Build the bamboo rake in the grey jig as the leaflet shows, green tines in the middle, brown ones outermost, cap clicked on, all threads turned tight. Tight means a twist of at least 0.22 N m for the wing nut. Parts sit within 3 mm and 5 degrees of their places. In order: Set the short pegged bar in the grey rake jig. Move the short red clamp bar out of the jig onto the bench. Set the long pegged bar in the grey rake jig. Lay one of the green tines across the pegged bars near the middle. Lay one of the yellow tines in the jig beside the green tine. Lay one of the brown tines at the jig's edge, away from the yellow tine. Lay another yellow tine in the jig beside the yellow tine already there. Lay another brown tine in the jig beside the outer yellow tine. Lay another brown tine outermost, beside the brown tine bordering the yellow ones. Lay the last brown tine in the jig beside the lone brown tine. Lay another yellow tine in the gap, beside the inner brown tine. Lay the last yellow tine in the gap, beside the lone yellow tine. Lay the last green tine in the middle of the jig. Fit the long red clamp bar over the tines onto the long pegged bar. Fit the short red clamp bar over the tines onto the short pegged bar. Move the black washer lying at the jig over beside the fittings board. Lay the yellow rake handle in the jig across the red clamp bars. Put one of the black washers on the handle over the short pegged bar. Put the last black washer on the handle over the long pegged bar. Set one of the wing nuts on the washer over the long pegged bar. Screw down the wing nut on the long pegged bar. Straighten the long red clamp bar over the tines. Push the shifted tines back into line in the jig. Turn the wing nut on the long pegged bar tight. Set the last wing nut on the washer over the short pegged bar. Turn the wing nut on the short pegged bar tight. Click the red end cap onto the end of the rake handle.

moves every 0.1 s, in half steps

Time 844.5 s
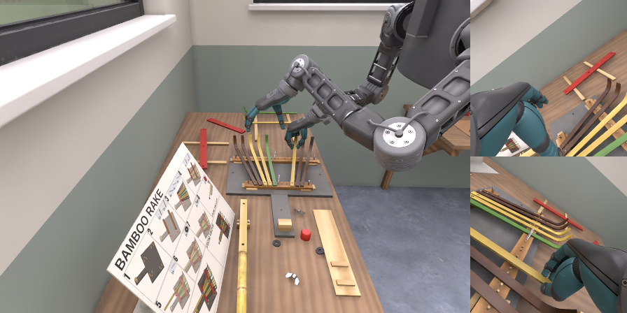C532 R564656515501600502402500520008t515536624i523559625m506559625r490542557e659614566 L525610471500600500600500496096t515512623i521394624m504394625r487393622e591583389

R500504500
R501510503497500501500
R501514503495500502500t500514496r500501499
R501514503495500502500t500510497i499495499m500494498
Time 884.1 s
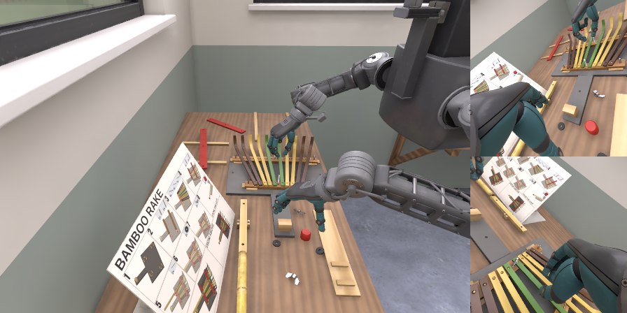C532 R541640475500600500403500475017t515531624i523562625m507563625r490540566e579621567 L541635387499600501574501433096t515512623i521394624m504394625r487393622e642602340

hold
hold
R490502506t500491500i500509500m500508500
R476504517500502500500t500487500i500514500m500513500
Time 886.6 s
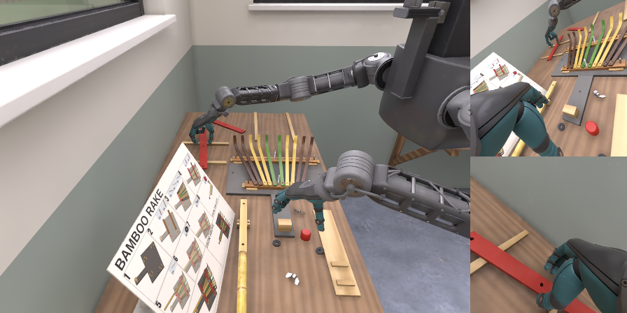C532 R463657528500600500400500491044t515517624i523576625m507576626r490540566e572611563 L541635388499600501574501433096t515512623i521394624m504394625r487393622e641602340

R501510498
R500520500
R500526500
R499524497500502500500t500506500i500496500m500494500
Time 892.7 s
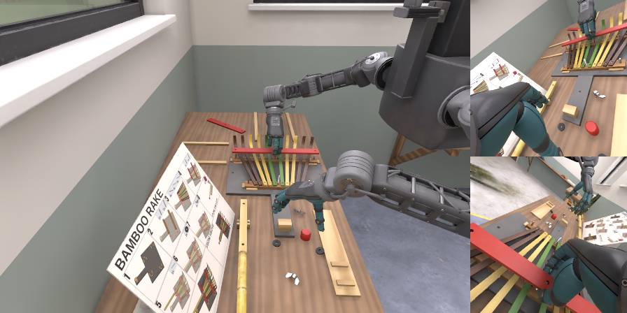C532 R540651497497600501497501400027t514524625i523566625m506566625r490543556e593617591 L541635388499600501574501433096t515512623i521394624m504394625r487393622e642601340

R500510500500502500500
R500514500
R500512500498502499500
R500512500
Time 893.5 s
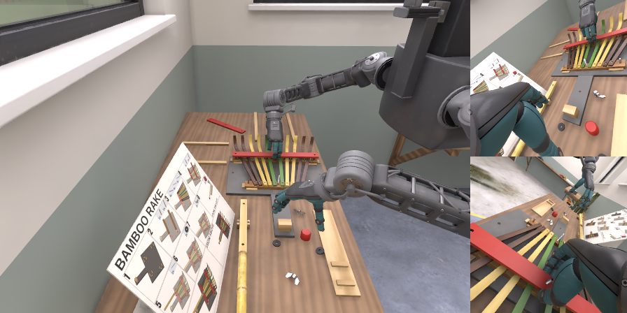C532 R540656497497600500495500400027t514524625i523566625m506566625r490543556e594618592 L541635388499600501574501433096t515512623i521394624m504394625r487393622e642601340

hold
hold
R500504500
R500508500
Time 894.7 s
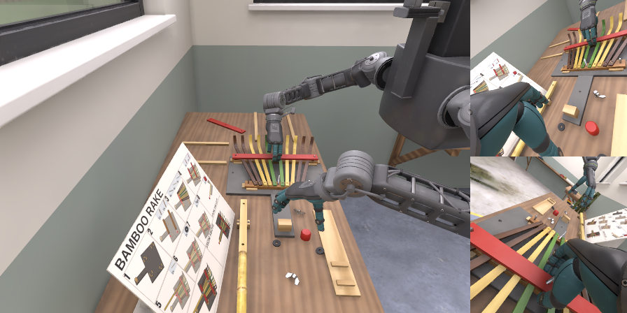C532 R540658497497600500495500400040t514518625i523573625m506573626r490542558e595619591 L541635388499600501574501433096t515512623i521394624m504394625r487393622e642601340

Ri501505500m500502500r500499505
R500500500t501501500r500499505
Rr500499505
hold
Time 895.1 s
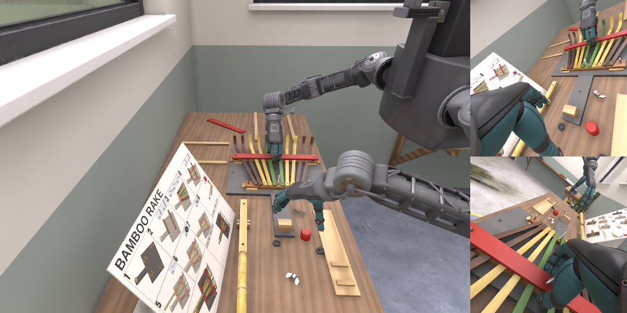C532 R540658497497600500495500400041t515519625i524576625m506574626r490541565e595619591 L541635388499600501574501433096t515512623i521394624m504394625r487393622e642601340

R500492500
R500484500i500500501
R500480500i500499501
R500482500i500498500
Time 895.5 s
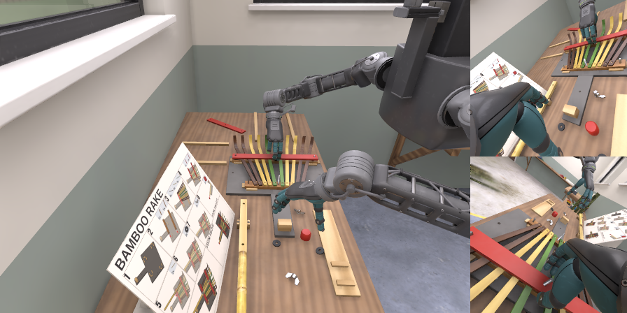C532 R540655497497600500495500400041t515519625i524576626m506574626r490541566e594618592 L541635388499600501574501433096t515512623i521394624m504394625r487393622e642601340

R500488500
hold
Ri500499500
hold
R500500500
R500492500
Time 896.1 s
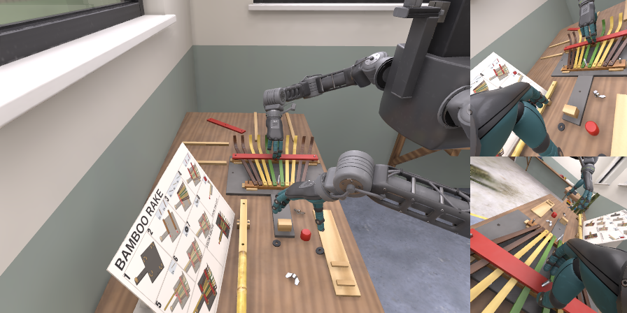C532 R540654497497600500495500400040t515519625i524574626m506574626r490541566e594618592 L541635388499600501574501433096t515512623i521394624m504394625r487393622e642601340

R500484500
R500480500
R500482500
hold
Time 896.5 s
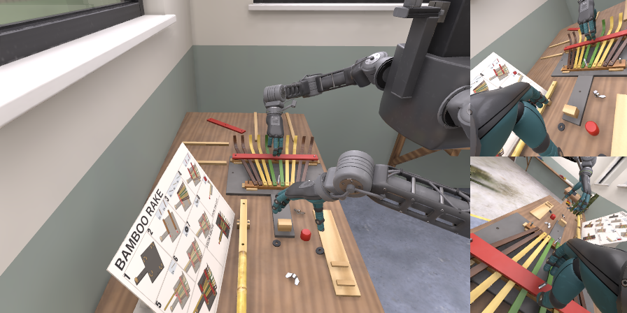C532 R540650497497600500495500400040t515519625i524574626m506574626r490541566e593617592 L541635388499600501574501433096t515512623i521394624m504394625r487393622e642601340

R500496500
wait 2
Ri500502500m500499499
Rt499493501i498510502m499490495
Rt500482501i496521501m499478479
Rt500474499i494525499m500473461
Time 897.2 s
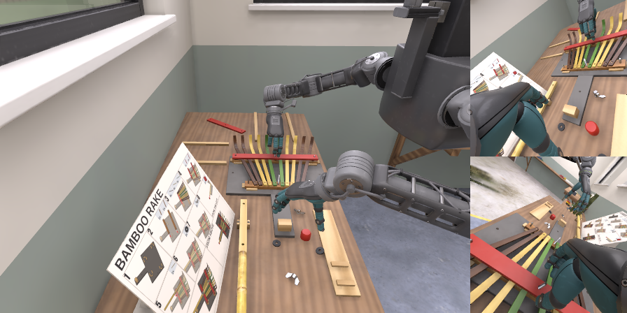C532 R540650497497600500495500400047t515511626i522585627m506561617r490541566e593617592 L541635388499600501574501433096t515512623i521394624m504394625r487393622e642601340

Rt500476497i494520496m500482458
Ri495511497m501494474
hold
Rm500500497
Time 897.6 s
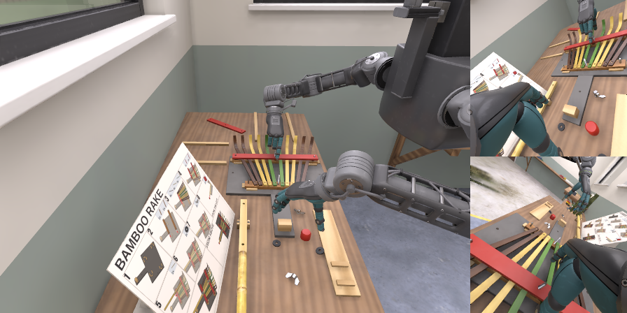C532 R540650497497600500495500400071t515488623i515605624m506544576r490541566e593617592 L541635388499600501574501433096t515512623i521394624m504394625r487393622e642601340

hold
hold
R495490504t500504501i500495501
R491480513500504500500t501516501i500483499
R476474537500508500500t501516500i500483498
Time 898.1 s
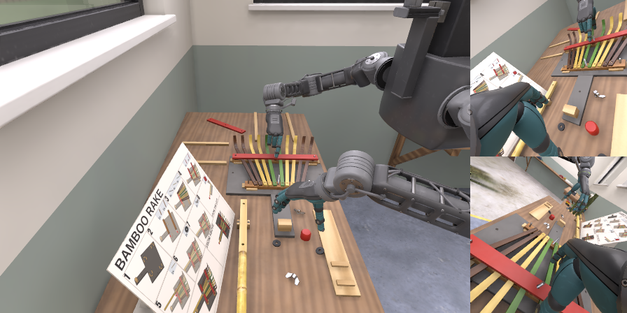C532 R539648498497600500494500400062t515494624i515597625m506544575r490541566e593616592 L541635387499600501574501433096t515512623i521394624m504394625r487393622e642601340

R463476560500512500500t500512496i500486490
R447482585500518500500t500509490i501487484
R438488603500522500500t500511484i501490487
R431494613500524500500t501510486i501497493
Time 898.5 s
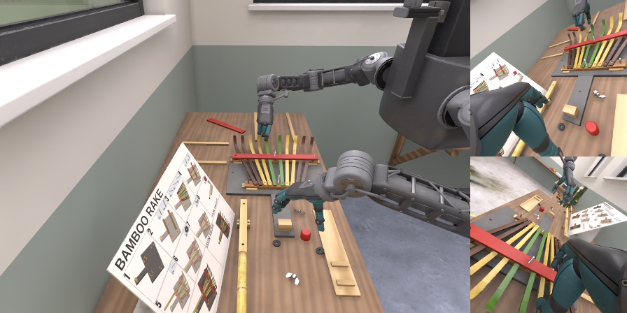C532 R530644515497600500483500401034t516512614i516577609m506544575r490541566e597612598 L541635388499600501574501433096t515512623i521394624m504394625r487393622e642601340

R430496615500522500500t500505492i500499498
R429498612501522498500t500501499i500499500e513474522
R431500613501524498500t499501500i500496500m500500499e508480515
R428500614500524500500t500501499i500500501e503486508
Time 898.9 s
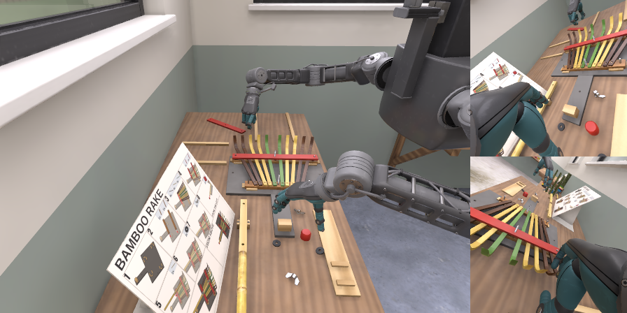C532 R516643538498600500467500406028t516517607i516575607m506544575r490541566e600607603 L541635388499600501574501433096t515512623i521394624m504394625r487393622e642602340

R430502615500524500500t500501499i500501500
R430500615500524500500
R429502612500524500500
R429506612500524500500
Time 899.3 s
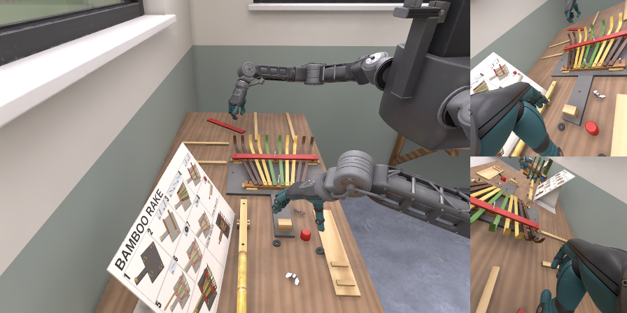C532 R502644562499600499451499413027t516518606i516576607m506544574r490541566e598606602 L541635388499600501574501433096t515512623i521394624m504394625r487393622e642602340

R432516611503524499500
R436538604503522499500
R442558592502518501500
R462574561502512501500
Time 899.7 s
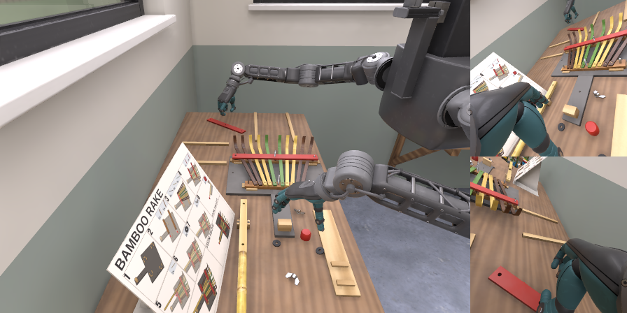C532 R489651584500600499439499421027t516518606i516576607m506544574r490541566e590606595 L541635388499600501574501433096t515512623i521394624m504394625r487393622e642602340

R479576532502508501500
R492562512
R498540504
R497518501
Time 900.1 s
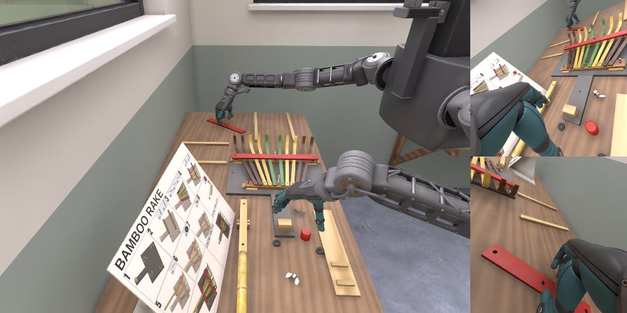C532 R487663588500600500436500423027t516518606i516576607m506544574r490541566e586608589 L541635387499600501574501433096t515512623i521394624m504394625r487393622e642602340

hold
hold
hold
R503510499
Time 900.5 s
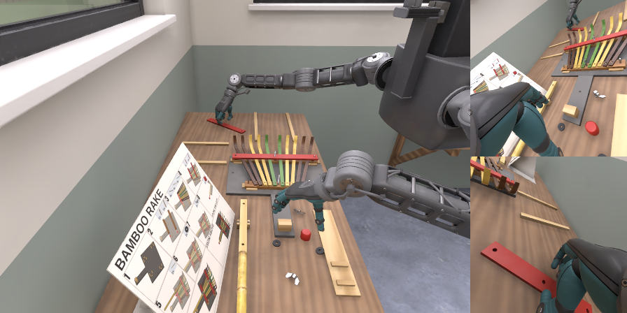C532 R486664588499600500436500423027t516518606i516576607m506544574r490541566e586608589 L541635388499600501574501433096t515512623i521394624m504394625r487393622e642602340

R503520499
R500526500
R500526500
R501516498
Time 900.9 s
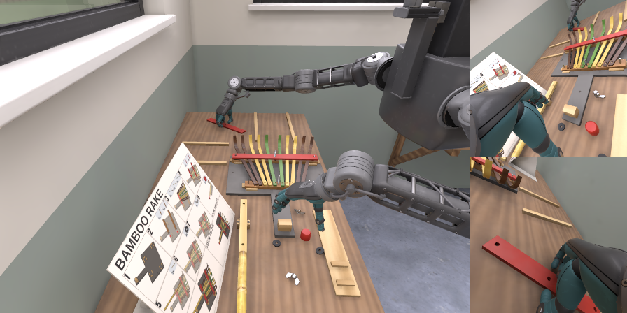C532 R487669588499600500436500423027t516518606i516576607m506544574r490541566e585610587 L541635388499600501574501433096t515512623i521394624m504394625r487393622e642602340

hold
hold
R499500502t501504500i501495500
hold
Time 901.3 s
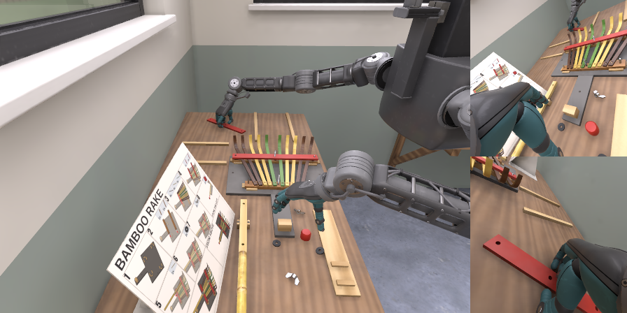C532 R487669588499600500436500423024t516520606i517573607m506544574r490541566e585610587 L541635388499600501574501433096t515512623i521394624m504394625r487393622e642602340

Ri500495500
Rt500502500i500495500
Rt500502500i500495500
Ri501495500
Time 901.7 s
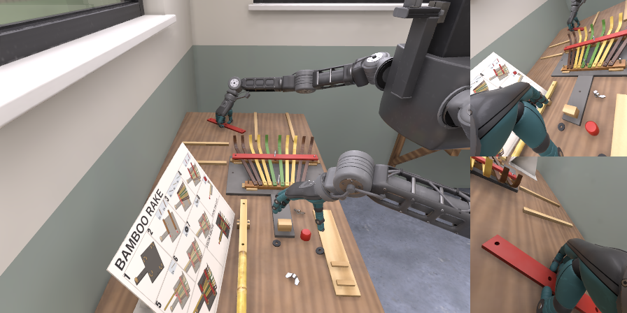C532 R487669588499600500436500423018t517523606i517568608m506544574r490541566e585610587 L541635388499600501574501433096t515512623i521394624m504394625r487393622e642602340

Rt500502500i500501500
Rt500502499i500498499
Rt500505499i500495498m500500497r500500497
Rt500506498i501492497
Rm500500497r500500497
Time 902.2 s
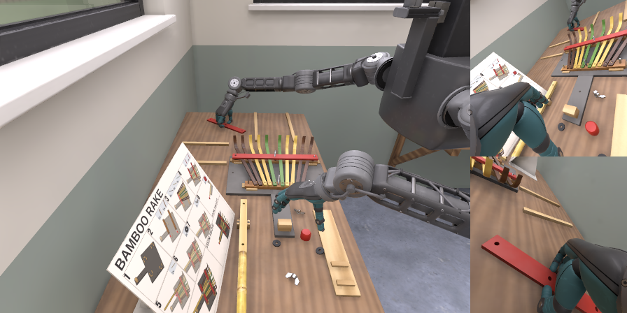C532 R487669588499600500436500423016t517524606i517567608m506544571r490541563e585610587 L541635388499600501574501433096t515512623i521394624m504394625r487393622e642602340

Rt501508498i502491497m501500497r500500497
Rm501500497
Rm500500497r500500497
Rm500500497r500501497
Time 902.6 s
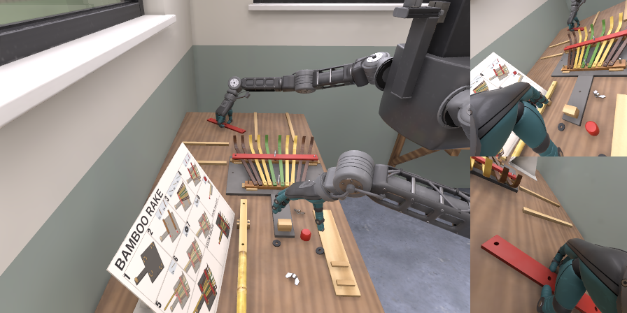C532 R486669588499600500436500423016t517525607i518567608m507544568r490541560e585610587 L541635388499600501574501433096t515512623i521394624m504394625r487393622e642602340

hold
Rt500507497i501491496m500500497r500501498
R501496498
R501484498
